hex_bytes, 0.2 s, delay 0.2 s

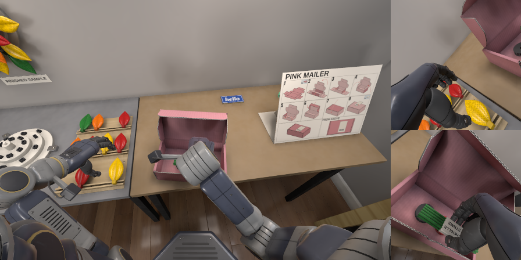R 1 510 266, 1 100 0, 8 0 100, 26, tips 15 20 124, 20 62 125, 4 62 125, -12 61 122, -27 59 109. L -299 498 260, 9 96 25, -32 26 -91, 75, tips 15 -2 124, 21 -92 125, 4 -92 125, -13 -92 121, -28 -94 107. Base. Head 0 52. Camera 1431, 0 79 61, 100 0 0

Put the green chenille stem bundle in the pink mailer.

80B84D999800800800E0A800800800800800800800800800800800800800800800800800800800800800370800800800800800800800800800800800800800800800800800800800800
